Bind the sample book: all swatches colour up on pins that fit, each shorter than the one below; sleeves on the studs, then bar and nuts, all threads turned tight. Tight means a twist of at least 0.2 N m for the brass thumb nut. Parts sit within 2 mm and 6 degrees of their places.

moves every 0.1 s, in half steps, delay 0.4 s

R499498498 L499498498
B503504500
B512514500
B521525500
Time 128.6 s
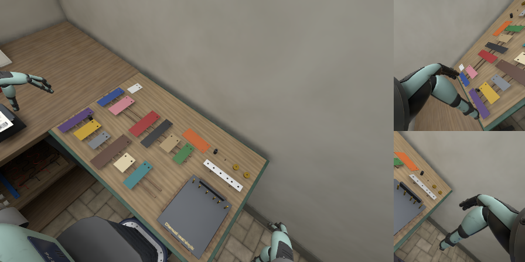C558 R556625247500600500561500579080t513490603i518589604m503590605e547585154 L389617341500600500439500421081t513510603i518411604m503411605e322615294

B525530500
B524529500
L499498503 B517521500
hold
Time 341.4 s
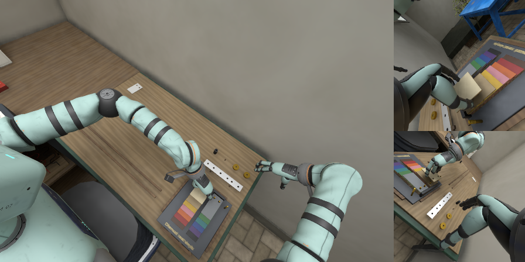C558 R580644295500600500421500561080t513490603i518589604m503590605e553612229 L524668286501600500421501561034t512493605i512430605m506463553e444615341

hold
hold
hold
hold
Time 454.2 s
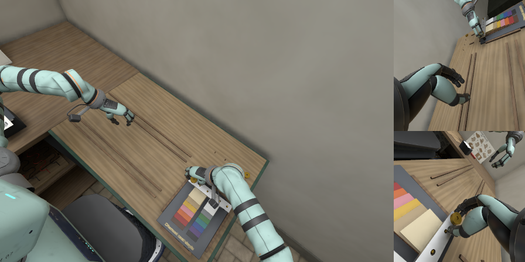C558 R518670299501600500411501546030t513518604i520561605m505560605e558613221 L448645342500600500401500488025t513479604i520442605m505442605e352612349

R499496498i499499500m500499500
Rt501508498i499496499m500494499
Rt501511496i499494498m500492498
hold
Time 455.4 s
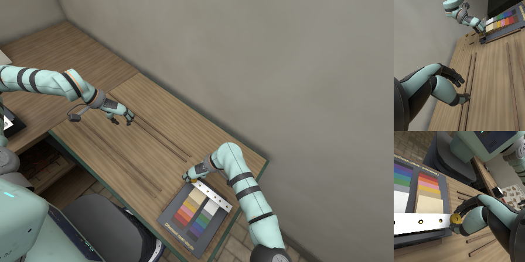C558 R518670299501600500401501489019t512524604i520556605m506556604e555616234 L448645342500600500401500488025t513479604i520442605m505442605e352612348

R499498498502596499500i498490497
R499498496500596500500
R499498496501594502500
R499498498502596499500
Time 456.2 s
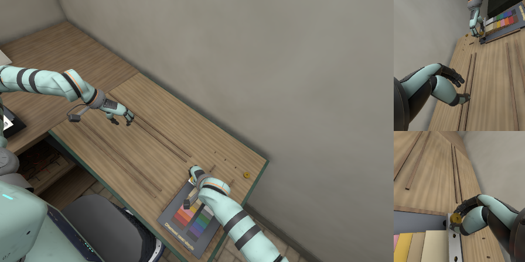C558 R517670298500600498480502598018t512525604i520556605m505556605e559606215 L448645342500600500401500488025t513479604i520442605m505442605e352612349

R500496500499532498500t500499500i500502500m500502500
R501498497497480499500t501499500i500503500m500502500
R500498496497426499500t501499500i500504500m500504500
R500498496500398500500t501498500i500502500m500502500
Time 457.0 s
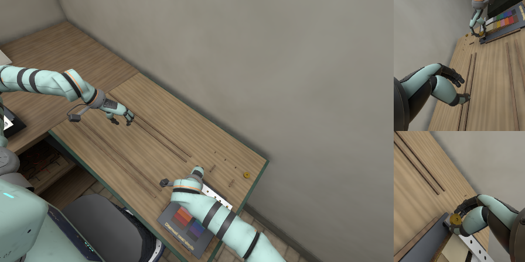C558 R517670299500600499543501590025t512521604i520559605m505559605e558610224 L448645342500600500401500488025t513479604i520442605m505442605e352612349

R503496501501398504500
R500496500503396501500m501499500
R497496499501392502500
R497496499499388503500t500504500i500497500m501498500
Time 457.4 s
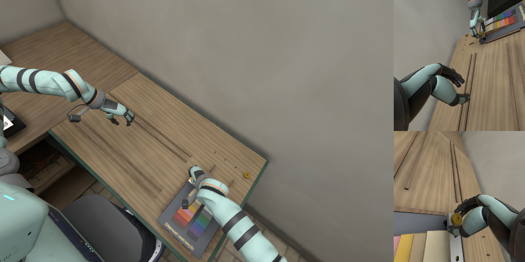C558 R518670298501600498466502594030t513519604i520561605m504561605e559607215 L448645342500600500401500488025t513479604i520442605m505442605e352612349

R496498500498388501500t500505500i500495500m500496500e479518588
R496498501500400500500m500496500
R498496501500440500500t500504500i500496500m500496500
Rt500501500i500499500m500501500
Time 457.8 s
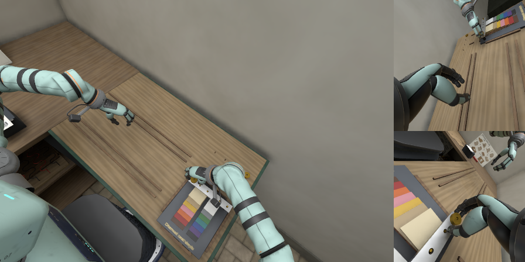C558 R518670298501600500409501541030t513518604i520561605m505561605e558612222 L448645342500600500401500488025t513479604i520442605m505442605e352612349

R500496496499496498500t501508498i499496499m500498499
Rt501515496i499492498m500495498
Rt502518494i499490497m500492497
R499498496500506500500t502518494i499490497
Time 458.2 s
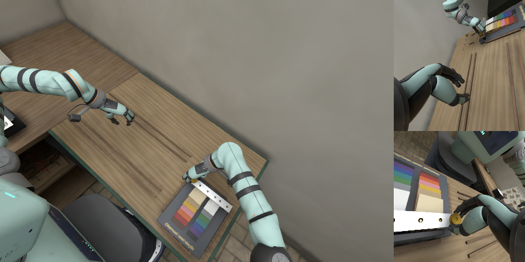C558 R518670299500600501403500475022t513522605i520557606m505557605e554615237 L448645342500600500401500488025t513479604i520442605m505442605e352612349

R499498496500530500500t502515495i498491497m500494498
R499496496500552500500t503514495
R500496496500562500500t504517494i498491497m499494498
R501496497500564500500t504516495i499492498e512488454
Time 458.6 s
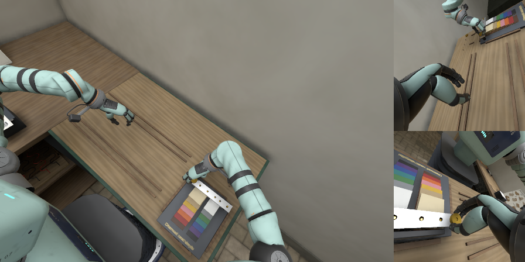C558 R518670299500600500404500473019t512525604i520556605m505556604e554615238 L448645342500600500401500488025t513479604i520442605m505442605e352612349

R499496498500562500500t505519493i499490497m499492497
R499496498500560500500t505522492i498488497m500491497
R499496498503560501500t505524490i498487496m500490496
R499496498503560501500t505521492i498489496m500492497
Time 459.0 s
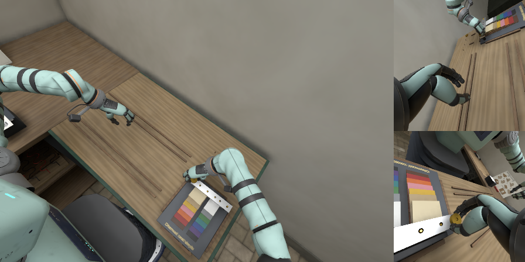C558 R518670299501600500400501506019t511524604i520556605m506556604e557615230 L448645342500600500401500488025t513479604i520442605m505442605e352612348

R499496498500558500500t505516495i498491497m500494498
R499496498500558500500t507517494i498490497m499493497
R499496498500560500500t508520493i498489497m499491497
R499496498500560500500t508523491i497488496m499490496
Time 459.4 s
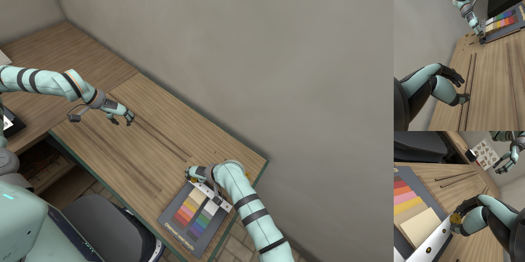C558 R518670299501600500414501551018t511525604i520555605m505555604e558612221 L448645342500600500401500488025t513479604i520442605m505442605e352612348

R499496498500560500500t509524490i497487495m500489495
R499498498500560500500
R502496499502560499500i498489496m500487495
R504496500502556499500
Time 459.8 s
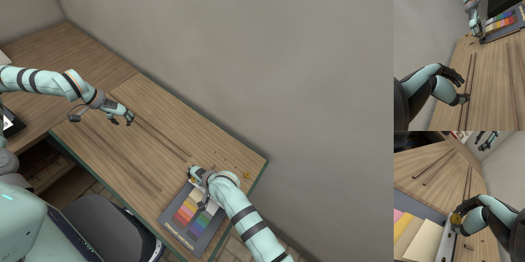C558 R518670299500600499444501583018t509525604i521555605m505556604e559607215 L448645342500600500401500488025t513479604i520442605m505442605e352612349

R504496500502534499500
hold
R504496500499504498500
Rt509524490i497491497m498485494
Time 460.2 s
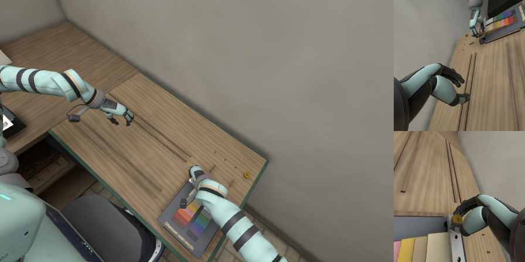C558 R517670298500600499485501599017t511526603i521553604m506558605e559606215 L447645342500600500401500488025t513479604i520442605m505442605e352612349

hold
R504496499500506500500
R504498499500526500500
R504496500500542500500
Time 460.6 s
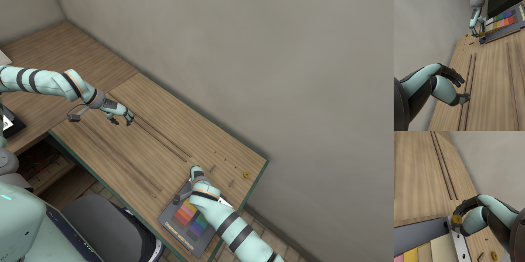C558 R517670298500600500500500600017t510525603i521553604m506558605e559607216 L448645342500600500401500488025t513479604i520442605m505442605e352612349

R504496500500530500500t511524490i497489496m501487494
R504496500499512498500
hold
hold
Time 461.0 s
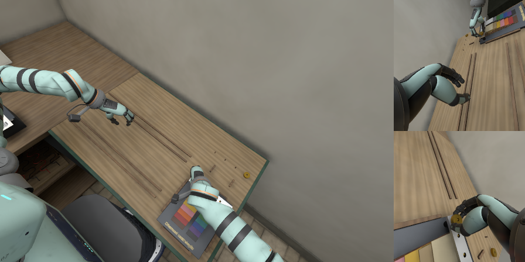C558 R517670298500600500508500600017t510526603i521553604m504557605e559607217 L448645342500600500401500488025t513479604i520442605m505442605e352612349

Rt509518494i498493498m500491497
Rt503505499i499498499m500497499
Rt500499500i500501500m500501500
R504498499t500499500i500502500m500501500
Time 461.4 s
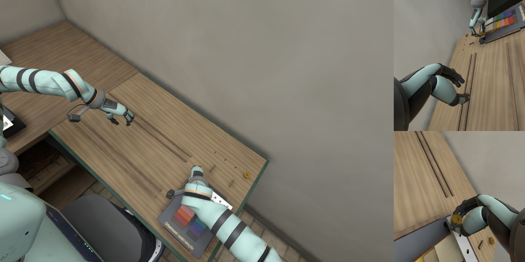C558 R517670299500600500520500598017t510525604i521553604m505557604e559608219 L448645342500600500401500488025t513479604i520442605m505442605e352612349

R503498497t501499500i500502500m500502500
Rt501499500i500502500m500503500
Rt501493500i499506500m500507500
Rt502491500i499508500m500505500
Rt502493500i499506500m500503500
Rt502497500
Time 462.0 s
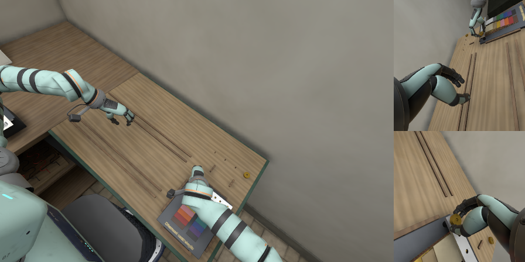C558 R518670299500600500521500598022t509523604i522556605m505558605e559608219 L448645342500600500401500488025t513479604i520442605m505442605e352612349

hold
hold
hold
hold
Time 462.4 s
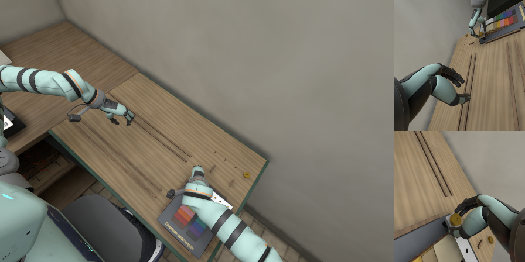C558 R518670299500600500521500598035t511515604i521563605m505564605e559608219 L448645342500600500401500488025t513479604i520442605m505442605e352612349

R499494498
R499482498e500486500
R501470497e500474496
R506466500500498500500
R518468501500494500500t501498500i499502500m500502500
R543484506500488500500
R568502509500480500500
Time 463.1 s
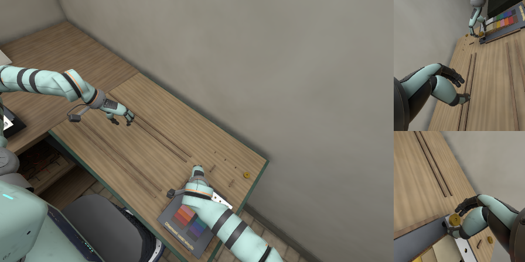C558 R518669298500600500521500598036t512515604i521564605m505564605e559606219 L448645342500600500401500488025t513479604i520442605m505442605e352612349

R585510513500476500500
R594512514500474500500
R597512515502472499500
R597510515502470499500
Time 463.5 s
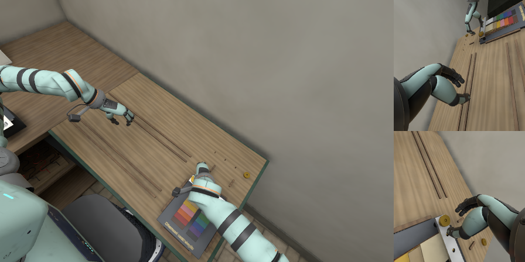C558 R523663299500600500516500599039t513514604i520565605m505565605e558602215 L448645342500600500401500488025t513479604i520442605m505442605e352612349

R597510515502470499500
R595512516501472497500
R595512516499472498500
R590510514499474498500
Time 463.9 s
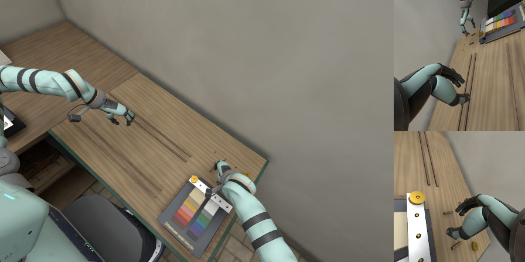C558 R543666303500600499497501600040t513513604i520566605m505566605e559603210 L448645342500600500401500488025t513479604i520442605m505442605e352612349

R572510512502478499500
R553512509502482499500
R531518503501490497500
R513520499
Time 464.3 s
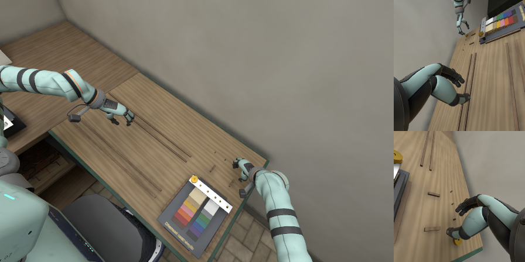C558 R564669307500600499475501597040t513513604i520566605m505566605e559610215 L448645342500600500401500488025t513479604i520442605m505442605e352612349

R504510499
R497500499499500498500
hold
hold
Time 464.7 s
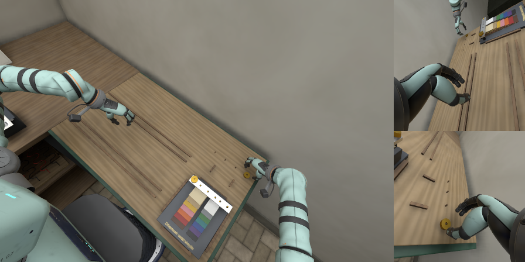C558 R577673309499600500462500593040t513513604i520566605m505566605e558617223 L448645342500600500401500488025t513479604i520442605m505442605e352612349

hold
R495508498
R493518499
R493520499
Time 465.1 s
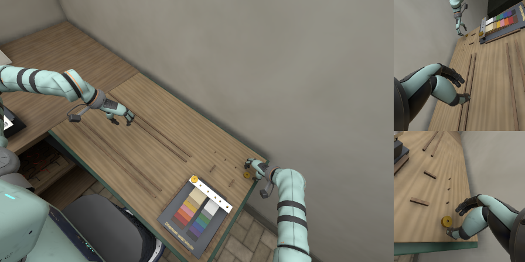C558 R577675309500600500462500593040t513513604i520566605m505566605e558618224 L448645342500600500401500488025t513479604i520442605m505442605e352612349

R495520498
R497518499502498499500
R499516498t500503500i500498500m500498500
R499510496500500500500t500508500i500492500m500492500
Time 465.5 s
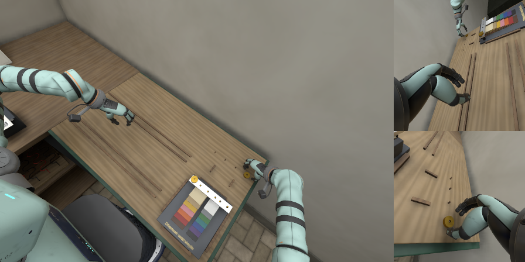C558 R577677309500600500462500593040t513513604i520566605m505566605e558619224 L448645342500600500401500488025t513479604i520442605m505442605e352612349

Rt500512500i500489500m500489500
R497496499t500511500i500489500m500489500
Rt500509500i500491500m500490500
Rt500503499i500500499m500500499
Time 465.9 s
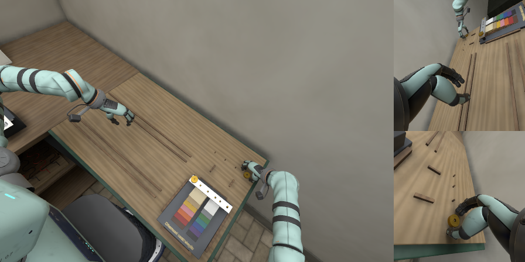C558 R576682309500600500462500592039t513513604i520565605m505566605e557622224 L448645342500600500401500488025t513479604i520442605m505442605e352612349

Rt501510497i499498499m500499498
Rt502517494i499495498m500496497
R499490498t502516495
R497482499t502517495i499491498m500492498
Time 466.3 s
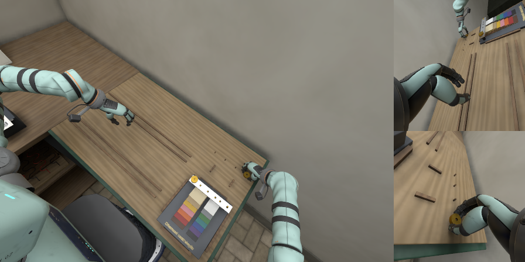C558 R576682309500600500462500592020t513522605i520556605m505555605e557622224 L448645342500600500401500488025t513479604i520442605m505442605e352612349

R496470500i499490497
R495458498
R492442490500492500500e504468494
R482434477500482500500
